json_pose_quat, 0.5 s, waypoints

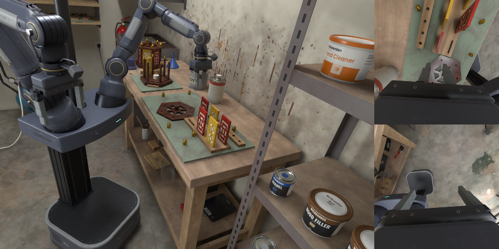R 330 -330 1187, 0 0 -100, 0 -100 0, 110. L 459 367 1095, 12 -6 -99, -45 -89 0, 30. Base. Camera 897 -730 1546, -35 79 -51, 89 45 10
{"right": {"position": [0.330, -0.330, 1.187], "rotation": [0.000, -1.000, 0.001, 0.000], "gripper": 0.110}, "left": {"position": [0.459, 0.367, 1.095], "rotation": [0.017, 0.971, -0.230, 0.066], "gripper": 0.030}, "base": [0.000, 0.000, 0.000]}

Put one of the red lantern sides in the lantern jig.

{"right": {"position": [0.330, -0.331, 1.187]}, "left": {"position": [0.514, 0.333, 1.062], "rotation": [0.025, 0.944, -0.323, 0.066]}}
